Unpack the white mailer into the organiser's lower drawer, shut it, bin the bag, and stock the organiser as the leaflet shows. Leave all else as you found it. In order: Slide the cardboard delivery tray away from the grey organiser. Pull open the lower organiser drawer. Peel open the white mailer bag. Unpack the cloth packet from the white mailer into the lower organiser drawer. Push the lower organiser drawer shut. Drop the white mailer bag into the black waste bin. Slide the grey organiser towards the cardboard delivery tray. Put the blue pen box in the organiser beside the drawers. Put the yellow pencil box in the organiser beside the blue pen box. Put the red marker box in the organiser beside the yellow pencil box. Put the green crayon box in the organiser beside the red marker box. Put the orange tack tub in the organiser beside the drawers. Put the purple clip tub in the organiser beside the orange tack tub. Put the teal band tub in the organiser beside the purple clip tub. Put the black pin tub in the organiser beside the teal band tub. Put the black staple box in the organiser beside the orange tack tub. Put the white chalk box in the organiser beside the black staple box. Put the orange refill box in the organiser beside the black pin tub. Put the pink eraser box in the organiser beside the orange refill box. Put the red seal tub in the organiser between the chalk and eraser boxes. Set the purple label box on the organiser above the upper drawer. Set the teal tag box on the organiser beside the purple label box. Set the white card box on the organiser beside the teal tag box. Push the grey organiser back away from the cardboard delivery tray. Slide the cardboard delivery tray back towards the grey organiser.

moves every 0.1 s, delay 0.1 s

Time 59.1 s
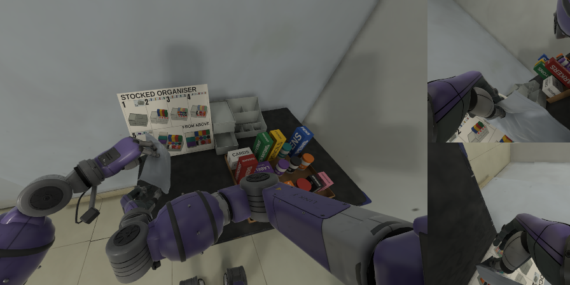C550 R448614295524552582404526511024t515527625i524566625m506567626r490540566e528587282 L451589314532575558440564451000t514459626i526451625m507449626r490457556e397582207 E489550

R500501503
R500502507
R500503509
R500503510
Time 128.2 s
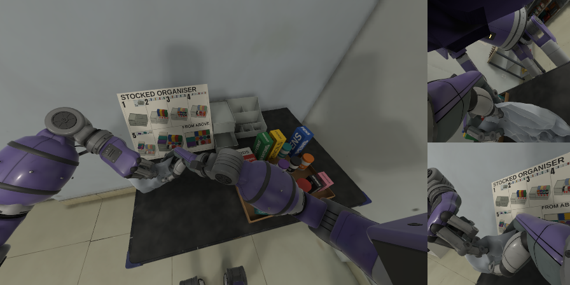C550 R458600305423557471465500594021t515521624i515572625m506543574r490541566e571594268 L452595300547587517431524568000t511457625i524454624m506447627r490457556e396574244 E489550

Rt500512500i500489500
Rt500511500i501489500
Rt500501499i500497499
Rt500503499i500496499m500500498r500500498
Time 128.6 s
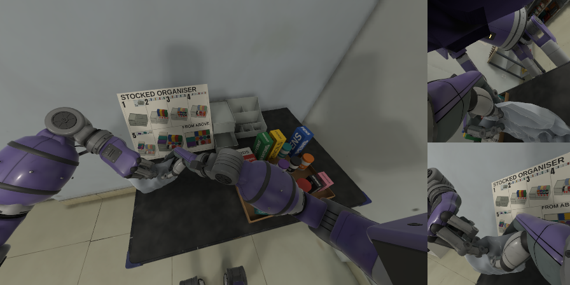C550 R458600305423557471465500594003t515534624i516561625m506543574r490541566e571594268 L452595300547587517431524568000t511457625i524454624m506447627r490457556e396574244 E489550

Rt500503499i500496499m500500497r500500497
Rr500500497
Rm500500497r500500497
Rm500500497
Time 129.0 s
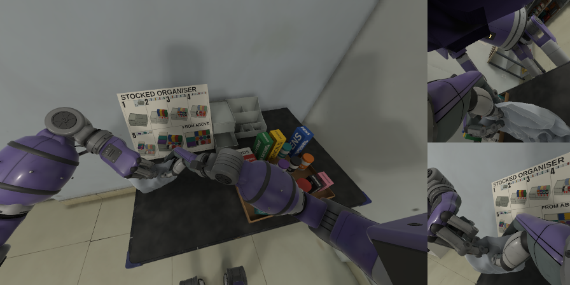C550 R458600305423557471465500594000t515536623i516557624m506543571r490541563e571594268 L452595300547587517431524568000t511457625i524454624m506447627r490457556e396574244 E489550

Rr500501498
hold
Rt500502500
hold
hold
Ri500499500
hold
hold
Rt500502500i500499500
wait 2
Ri500498500
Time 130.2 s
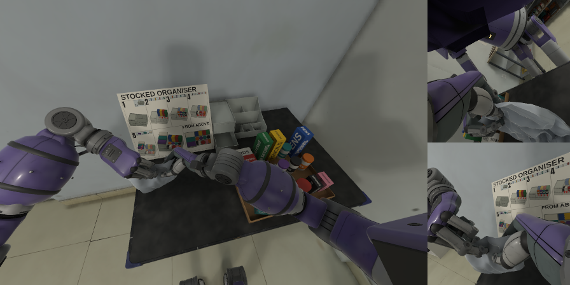C550 R458600305423557471465500594000t515538624i516555624m507543568r490542561e571594268 L452595300547587517431524568000t511457625i524454624m506447627r490457556e396574244 E489550

hold
Rt500502499 L501499500
R500501500t500503499 L502497501
R501502500t500502500 L503496501
R501503500t500501500m500500501 L503495501
R501503500r500499501 L503495501
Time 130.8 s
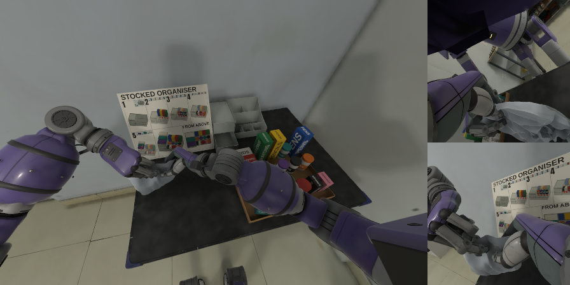C550 R458600305423557471465500594000t515539624i516554625m506543568r490542561e571594267 L452594301547587517431524568000t511457625i524454624m506447627r490457556e396574245 E489550

R501503500t499500500i500501500m500500502e503498503 L503495501
Rr500499502e503498503 L503494502
R501502501t500499500m500500502 L503494502
R501502501r500500502 L503495501
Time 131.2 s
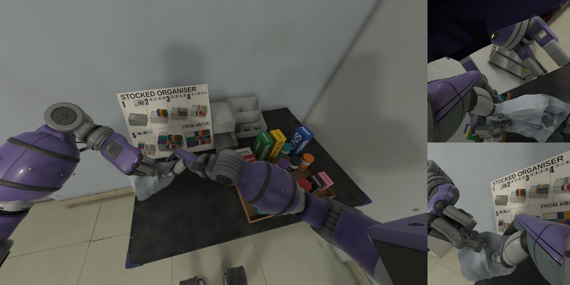C550 R459601305423557471465500594000t515539624i516555625m507543570r490540562e572593268 L454591301547587517431524568000t511457625i524454624m506447627r490457556e396573247 E489550

R501502500m500500502 L503496501
R501502500t500502500i500498500m500500501 L503495501
R501502500t500503499i500497499m500500499r500500499 L503495501
R501502500r500500498 L503495501
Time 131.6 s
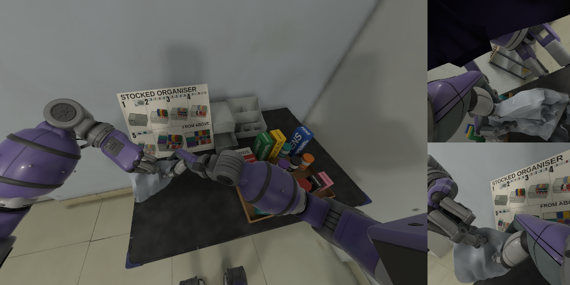C550 R459602305423557471465500594000t515539624i516555625m507543572r490541564e573593268 L455589302547587517431524568000t511457625i524454624m506447627r490457556e397573248 E489550

R501503500t500501500i500499500m500500498 L503495501
L503495501
L502496501
R500501500
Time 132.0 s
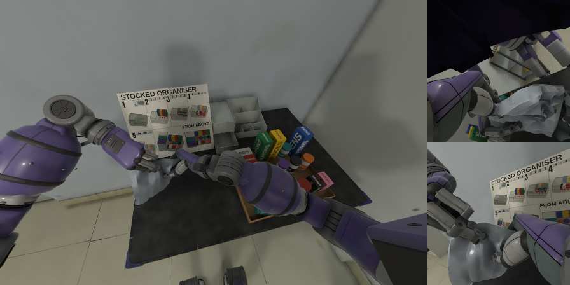C550 R459602305423557471465500594000t516539624i516554625m507543570r490541562e573593267 L456588302547587517431524568000t511457625i524454624m506447627r490457556e397573249 E489550

Rm500500501r500500501
hold
Rt499500500i500499500m500500502
Rt499497500i499503500r500500501
Rt499492500i499508500m500500503r500500502
Rt500490500i499510500r500500503
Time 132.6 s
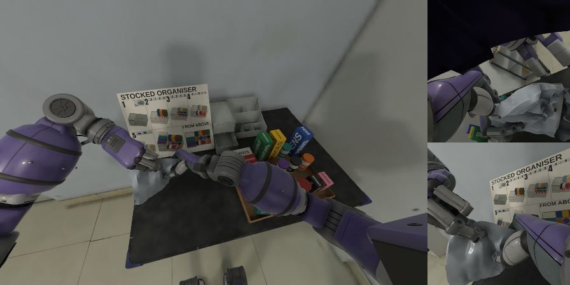C550 R460603305423557471465500594000t515538624i516555625m507543571r490540563e573593267 L456587302547587517431524568000t511457625i524454624m506447627r490457556e397573249 E489550

Rm500500502
R500500500
Ri500502500
hold
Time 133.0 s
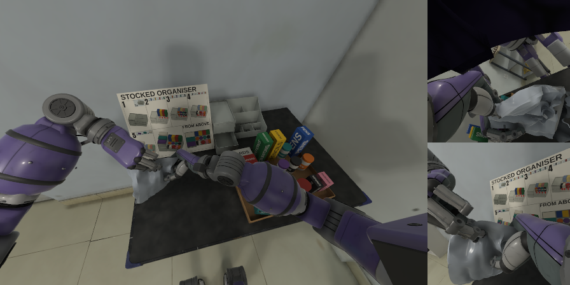C550 R460603305423557471465500594010t515529624i515564625m507543574r490540566e573593267 L456587302547587517431524568000t511457625i524454624m506447627r490457556e397573249 E489550

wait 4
L500501500
R501499500499499504500 L501504501
R502498500497498507500 L503507502
R502498499497497507500 L504508502
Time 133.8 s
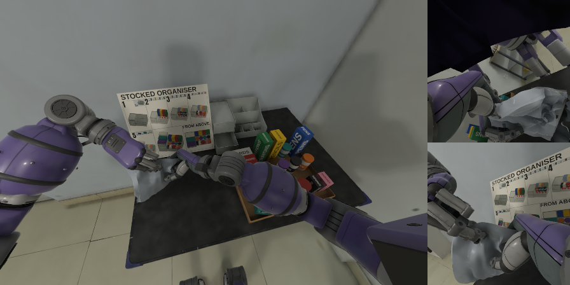C550 R460602305421552469464500593010t515529624i516565625m507543574r490540566e575593267 L457589303547587517431524568000t511457625i524454624m506447627r490457556e398573249 E489550

R502498500498498506500 L503507502
R501499500498499504500 L503507503
L503508503
Rm499500501 L503508502
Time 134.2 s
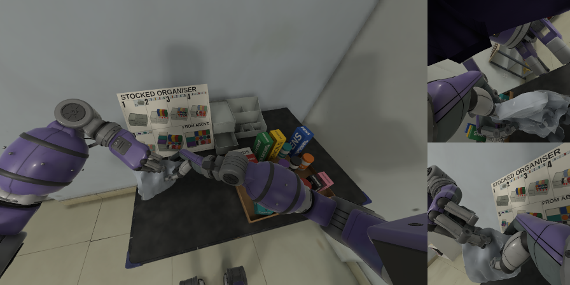C550 R460601305418547466462500592010t515529624i516565625m507543574r490540566e577592268 L458592304547587517431524568000t511457625i524454624m506447627r490457556e399574249 E489550

L503507502
L502504501
Rm500501500
hold
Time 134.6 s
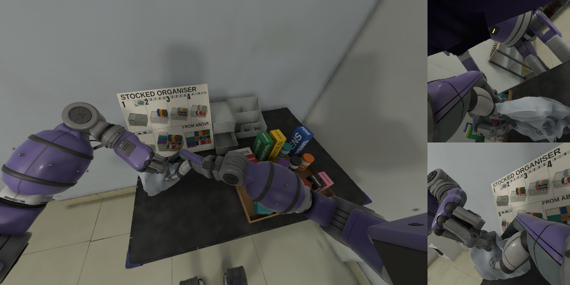C550 R460601305418547466462500592011t515528624i516565625m506544574r490540566e577591268 L459594304547587517431524568000t511457625i524454624m506447627r490457556e400575250 E489550

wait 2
Rt500504500i500496500
hold
Rt500504500i500496500
Rt500504500i500495500
Rt500504500i500495500
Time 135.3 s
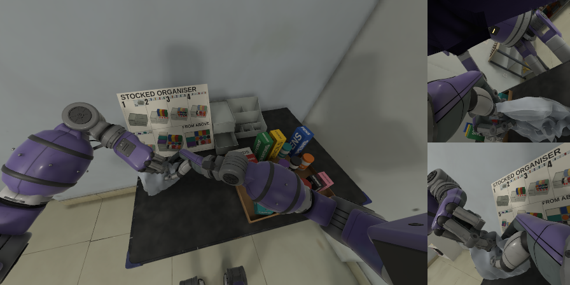C550 R460601305418547466462500592006t515532624i516562625m506544574r490540566e577591268 L459594304547587517431524568000t511457625i524454624m506447627r490457556e400575250 E489550

Rt500504500
Rt500503499i501497499
Rt500505499i501495499m500499497r500500498
Rm500500497r500500497
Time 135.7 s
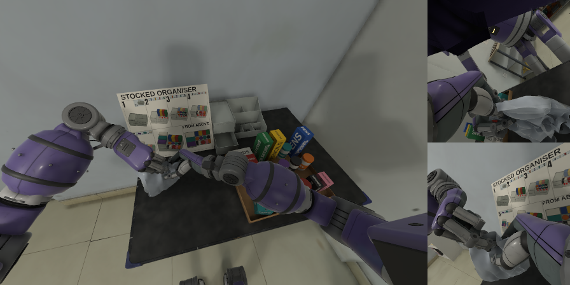C550 R460601305418547466462500592001t515535624i516557625m506544574r490540566e577591268 L459594304547587517431524568000t511457625i524454624m506447627r490457556e400575250 E489550

Rm500500497
Rt500503499i500498499m500500497r500500497
Ri500498499m500500497r500501498
hold
hold
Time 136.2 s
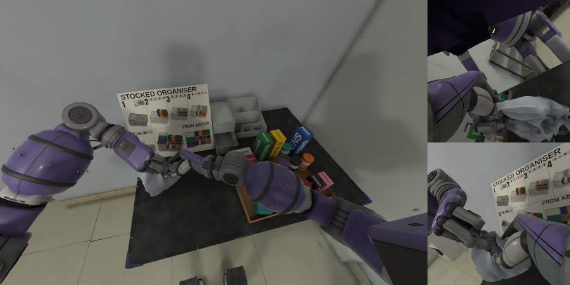C550 R460601305418547466462500592000t515538624i517553624m506544569r490541561e577591268 L459594304547587517431524568000t511457625i524454624m506447627r490457556e400575250 E489550

Rt500502500
Rr500500499
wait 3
R500502500501500499500t500501500i500500501r500500501 L500499500
R499504500t500500499m500499501 L500498501
R499506499500501498500t500499500r500499502 L501497501
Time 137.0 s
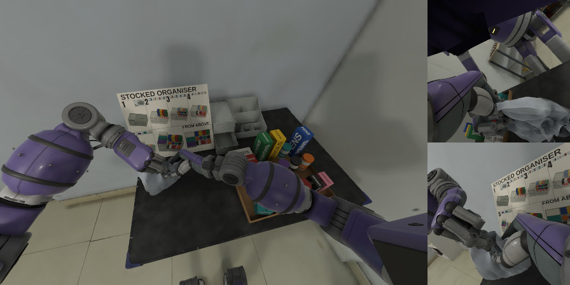C550 R460602305419548466462500592000t515538624i516554625m506544569r490541561e577591268 L459594304547587517431524568000t511457625i524454624m506447627r490457556e400575250 E489550

R500506499500501498500t500500501m500500502 L501497500
R500506500t500500501m500500502r500499502 L501497500
R499507500501500498500m500500502
R499507499m500500502r500500502 L501497501
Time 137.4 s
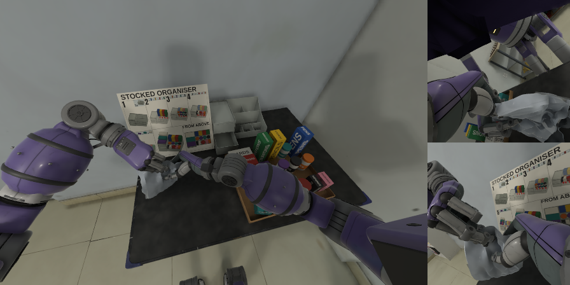C550 R460604305420550467462500593000t515537625i517554625m506544571r490540563e576592267 L459593304547587517431524568000t511457625i524454624m506447627r490457556e400575250 E489550

R499507499501501498500 L501496500
R499506500m500500502 L501496500
R499507500500501498500
R499508499 L500497501
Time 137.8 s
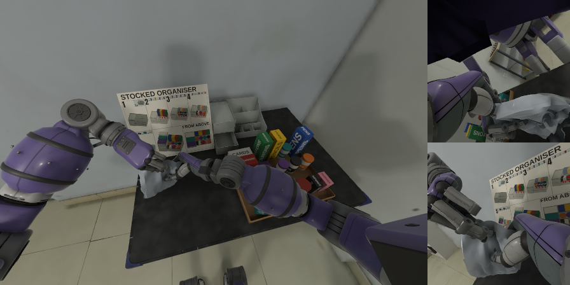C550 R460607305421552469463500593000t516537625i516554626m506543572r490540564e575593266 L460592304547587517431524568000t511457625i524454624m506447627r490457556e400575251 E489550

R499508499501500498500 L501496501
R499508499501500498500r500500501 L501495500
R499507499 L501495500
R499508499500501498500
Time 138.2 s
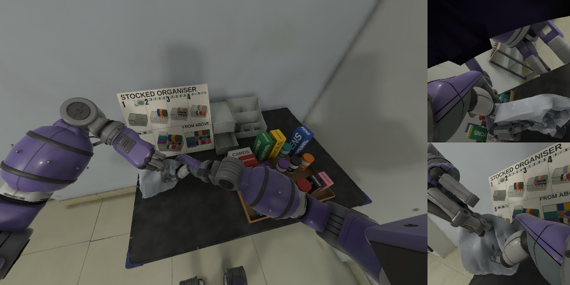C550 R459609305421554470464500593000t517537625i516555626m506543572r490540565e574594266 L460591305547587517431524568000t511457625i524454624m506447627r490457556e400575251 E489550

R500500500500500500500 L500500500500500500500
hold
hold
hold
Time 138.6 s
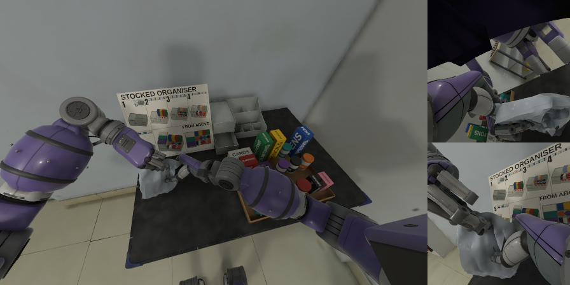C550 R460609305422554470464500593000t515537625i516554626m506543573r490540565e574594265 L460591305547587517431524568000t511457625i524454624m506447627r490457556e400574251 E489550

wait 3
R500501499500500499500 L500499500500500499500
R499502499 L500497500
R499504499 L501496501
R499505499 L502495501
R500506499 L502494501
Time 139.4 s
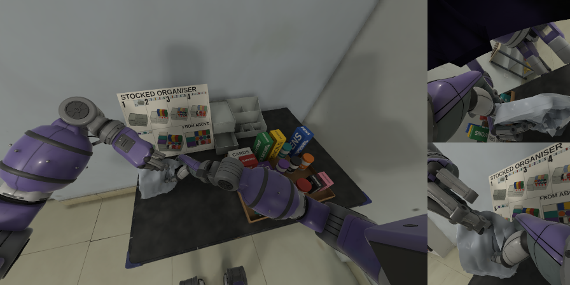C550 R459609305422554470464500593000t516537625i516554626m506543573r490540565e574594265 L460590305547587516431525568000t511457625i524454624m506447627r490457556e400574251 E489550

R499507499 L501494501
R499508498 L501493501
R499506499 L501494501
R499508498 L502494501
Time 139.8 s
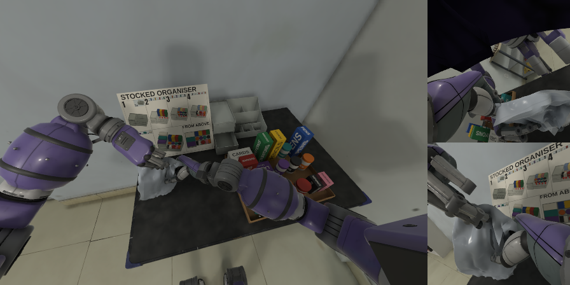C550 R459611305422554470464500593000t516537625i517554626m506543573r490540565e574594265 L460589305547587516431525568000t511458625i524454624m506447627r490457556e400574252 E489550

R499509498 L502493501
R501499500 L499501500
R501496501500500500500
hold
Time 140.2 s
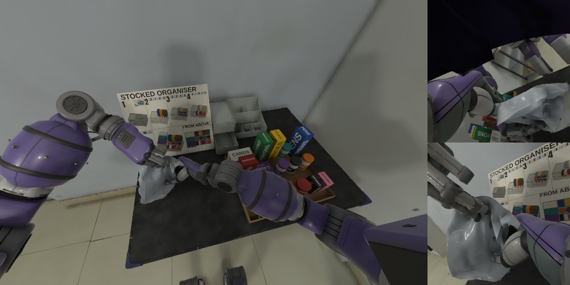C550 R459611305422554470464500593000t515537625i517553625m506543573r490540565e574594265 L461588305547586517431525568000t511457625i524454624m506447627r490457556e400574252 E489550

hold
hold
hold
R501500499t499500500i500502500
Rt500494500i499507501m500500501
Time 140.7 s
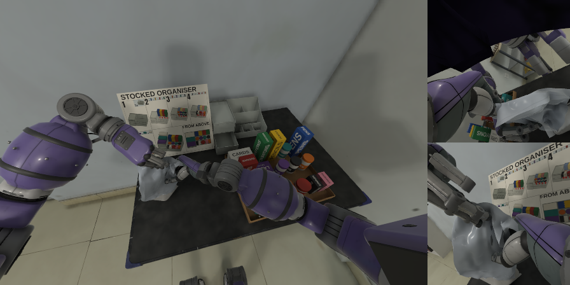C550 R459611305421554470464500593000t515538625i517553625m506543573r490540565e574594265 L461588305547586517431525568000t511457625i524454624m506447627r490457556e400574252 E489550

Rt500489500i499514500r500500501
Rt500487500i499514500m500500501
Rt500491500
Ri499505500
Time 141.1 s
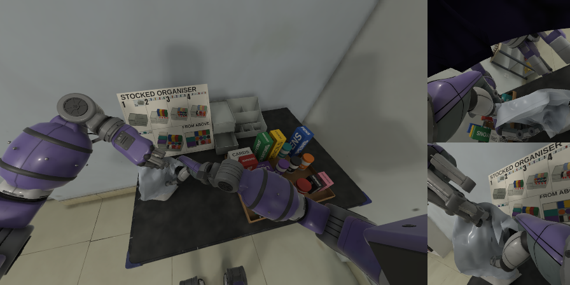C550 R459611304421554470464500593010t515529625i516564625m506544574r490540566e574594264 L461588305547586517431525568000t511457625i524454624m506447627r490457556e400574252 E489550

hold
hold
hold
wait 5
R506498503t500495500i500505500
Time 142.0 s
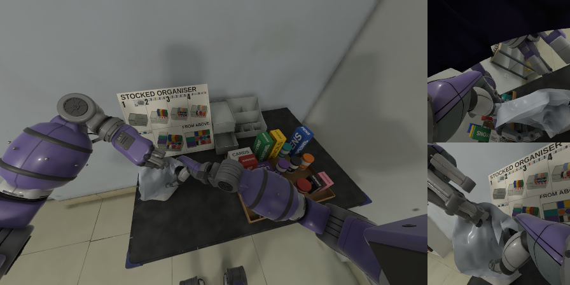C550 R459611305421554470464500593017t515524625i515569625m506543574r490540566e574594264 L461588305547586517431525568000t511457625i524454624m506447627r490457556e400574252 E489550

R516495509t500490500i500510500
R525493513500500499500
R529493515
R527493515503497496500t500499500i500501500
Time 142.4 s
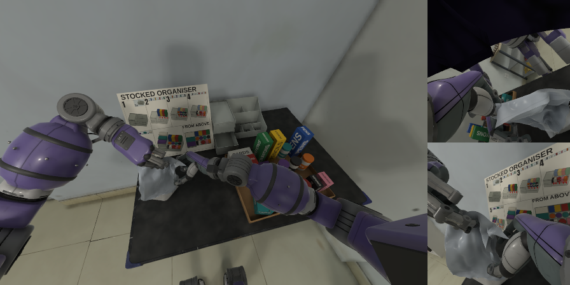C550 R468608309422555470464500593031t515515625i515579625m506543574r490540566e582589267 L461588305547586517431525568000t511457625i524454624m506447627r490457556e400574252 E489550

R524494514506494492500t500495500i500505500
R518496511509492489500t500489500i500511500 L502501496
R514497509510491488500t500484500i500516500 L506502488
R510498506509491488500t500482500i500514501 L509503482
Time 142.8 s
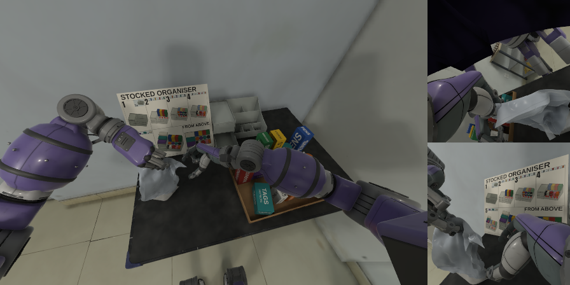C550 R477607314434569469454495588046t515505625i515589626m506543574r490540566e589580275 L462589303547587517431525568000t511457625i524454624m506447627r490457556e400575250 E489550

R509498506510491488500t500485499i500512499 L510504480
R507498505510491487500t500490498i500509498 L510504481
R506499505510491487500t500496499 L509504481
R505499505510490487500 L509505481
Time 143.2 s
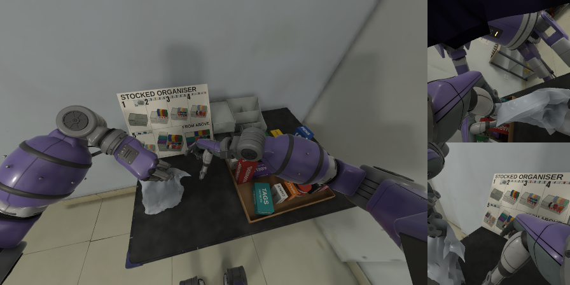C550 R481607317452584473441492580068t515490624i515603624m506543574r490540566e589574282 L466590294547587517431524568000t511457625i524454624m506447627r490457556e399577245 E489550

R506499504510490487500i500501500 L509505480
R506499504509491488500 L508505481
R505500504510491488500 L507505480
R505500504510491488500 L506505480
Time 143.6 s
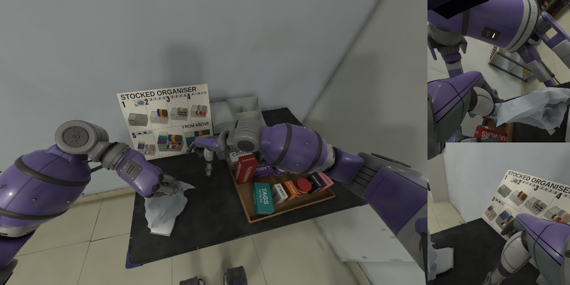C550 R484607319470593480430493571069t515490624i515604624m506543574r490540566e587571286 L469593287547587517431525568000t511457625i524454624m506447627r490457556e398579240 E489550

R505500504510491487500e495489512 L506506480
R506500504510491488500e495489512 L506504480499499500500
R506500504510491488500 L506501479499498500500
R505500503508492489500 L504496478498496499500
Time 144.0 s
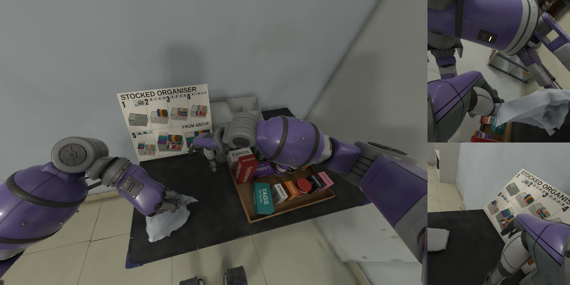C550 R488607321489599492420496560069t515490624i515604624m506543574r490540566e585566291 L472594278547587517430525567000t511457625i524454624m506447627r490457556e396579233 E489550

R503500502506494492500 L502491477497494498500
R502500502504497495500 L501489478497493498500
L501488480497493498500
L500491487498495499500
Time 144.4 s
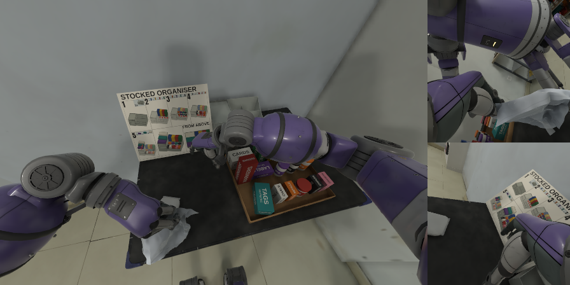C550 R489607322500600500416500554069t515490624i515604624m506543574r490540566e583564293 L473590268547586518424529558000t511457625i524454624m506447627r490457556e391576222 E489550

L500496494
hold
hold
hold
hold
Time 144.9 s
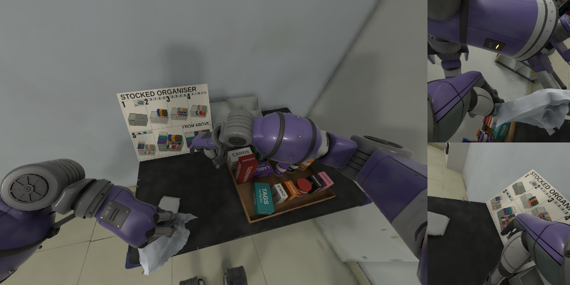C550 R489607322500600500416500554069t515490624i515604624m506543574r490540566e583564293 L473589266547586518423530557000t511457625i524454624m506447627r490457556e390575220 E489550

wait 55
Ri501500500m500500501
Rt500499500i502501500m499501514r500499505
Ri504502500m498514535r499503528
Rt500498500i505502500m498545547r498531552
Ri504501500m499554536r497559549
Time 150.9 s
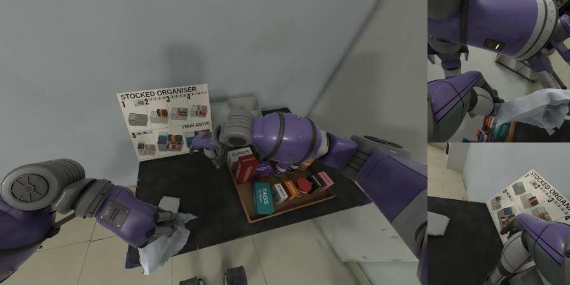C550 R489607322500600500416500554073t515489623i518605624m505548599r490539584e583564293 L473589266547586518423530557000t511457625i524454624m506447627r490457556e390575220 E489550

Rm500544516r499558527
Rm500525502
Rm500512499r500517498
Rm500507500
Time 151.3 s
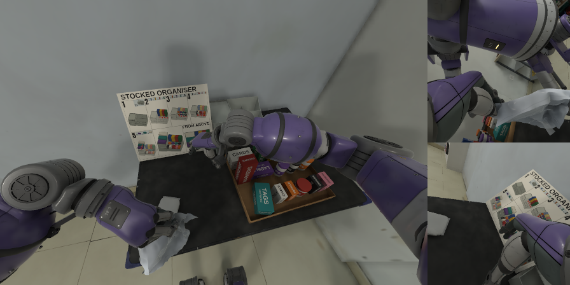C550 R489607322500600500416500554096t515488623i521606624m504602626r488600623e583564293 L473589266547586518423530557000t511457625i524454624m506447627r490457556e390575220 E489550

Rt500502501i500498501m500501500r500503499
L490500500499497500500
L474499499498493500500
L460498498497490500500
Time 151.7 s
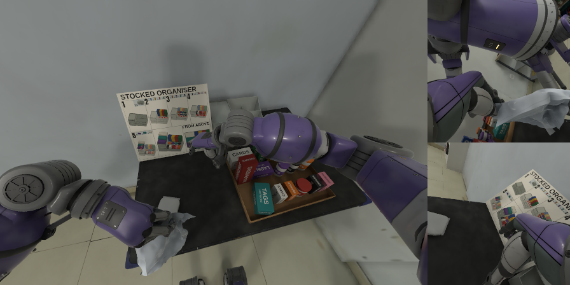C550 R489607322500600500416500554096t515490624i521604625m504605625r488604622e583564293 L468588266546587519421531552000t511457625i524454624m506447627r490457556e387571215 E489550

R500500499 L453498497497489499500
L450498498496488499500
L450498498496487500500
R498501498500499500500 L449499498496487501500
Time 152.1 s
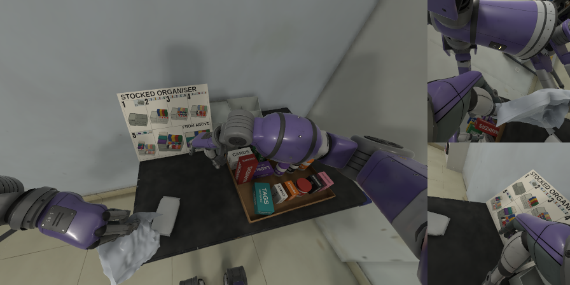C550 R489607322500600500416500554096t515490624i521604625m504605625r488604622e583564293 L449587265544587522414534538000t511457625i524454624m506447627r490457556e381558202 E489550

R492504489500497500500 L447499497496486500500
R485507481500494500500 L444500496496485500500
R481509476500493499500 L447503493495484500500
R479511473500493499500 L451507490494482500500e515507477
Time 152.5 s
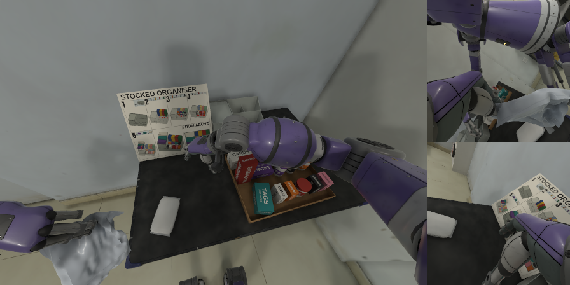C550 R485609317500600500413500549096t515490624i521604625m504605625r488604622e581566293 L426587264539588527408535517000t511457625i524454624m506447627r490457556e386559188 E489550

R478511470500492500500 L459512487494481500500e516506476
R476511468500491501500 L465515484494481500500
R476512469500491500500 L472517483494481500500
R476511470500492500500 L477518483494481500500
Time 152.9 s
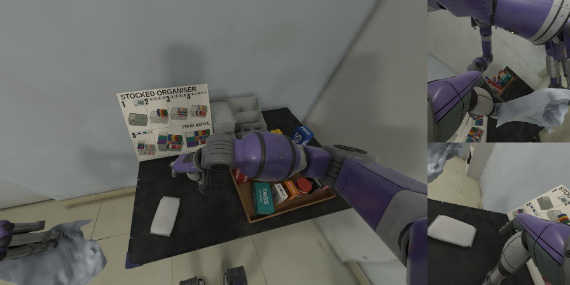C550 R474614302501600500407501537096t515490624i521604625m504605625r488604622e571573293 L408593257531590529408537485000t511457625i524454624m506447627r490457556e396563176 E489550

R476511469500492500500 L481520482494481500500
R477511469500491500500 L485520482494482500500
R477511469500491500500e478509498 L488521481494481500500
R478511471500492501500e478508497 L490521481495482500500
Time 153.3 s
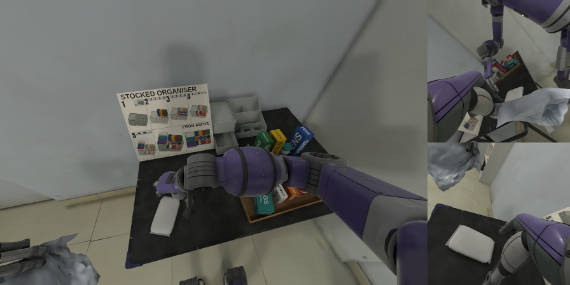C550 R465619290501600500403501526096t515490624i521604625m504605625r488604622e564578292 L401601250524593529415535460000t511457625i524453625m506447627r490457556e403565169 E489550

R479511473500493501500 L490522481495482500500
R481510475500493500500 L490523480494481500500
R485507481500494500500 L491522480494481500500
R489505485499496500500 L491522480495481500500e524499485
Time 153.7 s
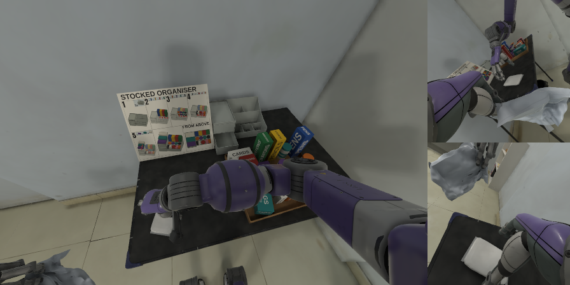C550 R456623279501600500401501515096t515490624i521604625m504605625r488604622e554582291 L396611241517595527430531435000t511457625i525453625m506447627r490457556e414566161 E489550

R495503493 L491522481495482500500
R499501498500499500500 L491523481494482500500
R500500500 L491523480494481500500
L491521481495483500500
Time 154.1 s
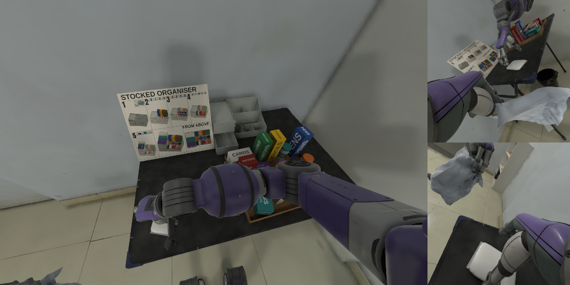C550 R454625276501600500401501512096t515490624i521604625m504605625r488604622e551583290 L392621233510597523451525416000t512457625i525453625m506447627r490457556e424567155 E489550

L493517485496487500500
L495512490498491500500
L498505495499495500500
L499501499
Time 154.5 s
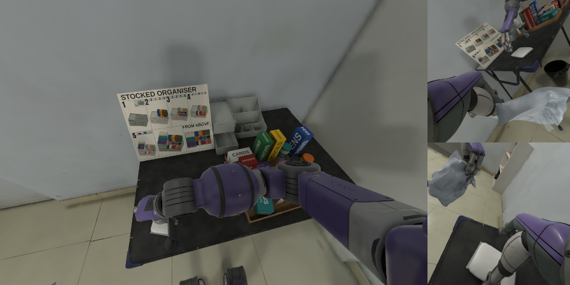C550 R454625276501600500401501512096t515490624i521604625m504605625r488604622e551583290 L389627227507598520467521408000t512457625i525453625m506447627r490457556e431568153 E489550

hold
hold
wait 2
R500510499500501500500
R500520499500503500500
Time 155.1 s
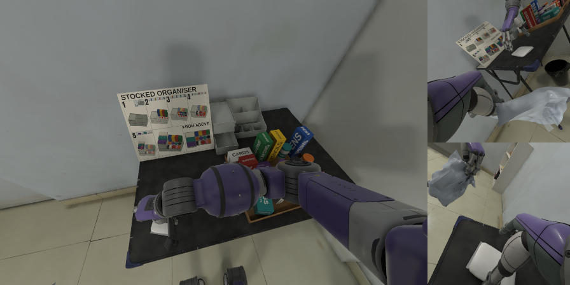C550 R454626276501600500401501513096t515490624i521604625m504605625r488604622e551583289 L389627227507598520468521408000t512457625i525453625m506447627r490457556e431568153 E489550

R500523498
R500519499
R500517500
R500515500
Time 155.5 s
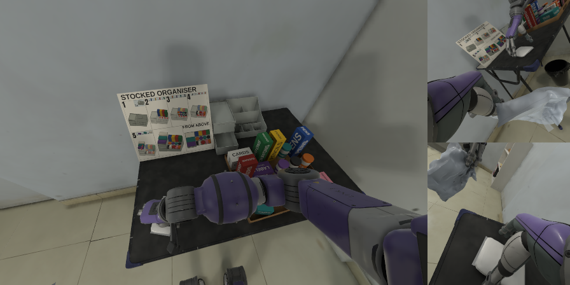C550 R454634276501600500401501515096t515490624i521604625m504605625r488604622e552586286 L389627227507598520468521408000t512457625i525453625m506447627r490457556e431568153 E489550

R500509500
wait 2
Rt500503501i500496501m500497500r500498500
Rt500508501i500490501m500492500r500492500
Rt500512500i500487500m500488500r500489500
